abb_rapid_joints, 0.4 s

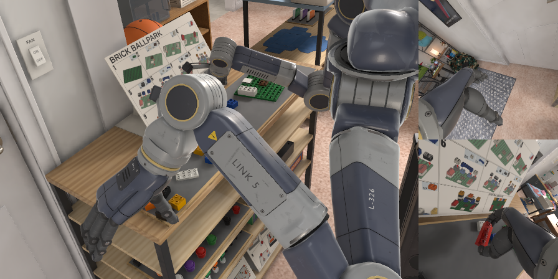R joints 31 22 -37 94 -20 -95 61, 498 -316 79, 0 0 -100, 50 -87 0, 58, tips 15 10 124, 24 83 125, 6 83 125, -10 43 56, -22 42 51. L joints 85 71 -61 119 53 -102 49, 401 411 296, 0 0 -100, -82 -57 0, 96, tips 15 12 123, 21 -106 124, 4 -106 125, -13 -107 122, -28 -104 102. Torso joints 687. Base. Camera 144 747 755, 27 -75 -60, -96 -28 -9
T_ROB_R: MoveAbsJ [31.4,22.0,-36.7,94.2,-20.3,-94.8,60.7], vmax, fine, tool0;
T_ROB_R: g_MoveTo 58.0;
T_ROB_R: Set_thumb [14.9,10.3,124.3];
T_ROB_R: Set_index [23.8,83.2,125.1];
T_ROB_R: Set_middle [6.4,83.2,125.2];
T_ROB_R: Set_ring [-10.1,42.7,55.9];
T_ROB_R: Set_little [-22.0,41.7,50.6];
T_ROB_L: MoveAbsJ [85.4,70.9,-61.1,119.1,52.7,-101.9,48.6], vmax, fine, tool0;
T_ROB_L: g_MoveTo 96.0;
T_ROB_L: Set_thumb [15.1,12.0,123.1];
T_ROB_L: Set_index [21.1,-105.7,124.2];
T_ROB_L: Set_middle [4.0,-106.2,125.3];
T_ROB_L: Set_ring [-12.5,-106.9,121.5];
T_ROB_L: Set_little [-28.1,-104.4,102.2];
Set_torso [686.7];
Set_base [0.0,0.0,0.0];

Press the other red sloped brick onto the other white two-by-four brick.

T_ROB_R: MoveAbsJ [46.1,13.8,-33.7,102.4,-11.1,-81.6,30.4], vmax, fine, tool0;
T_ROB_R: g_MoveTo 43.5;
T_ROB_R: Set_thumb [16.3,37.2,120.1];
T_ROB_R: Set_index [22.7,70.1,124.0];
T_ROB_R: Set_middle [6.1,70.5,122.9];
T_ROB_R: Set_ring [-10.5,42.2,56.6];
T_ROB_R: Set_little [-21.4,41.8,51.3];
T_ROB_L: MoveAbsJ [85.3,71.0,-61.1,119.1,52.7,-101.9,48.6], vmax, fine, tool0;
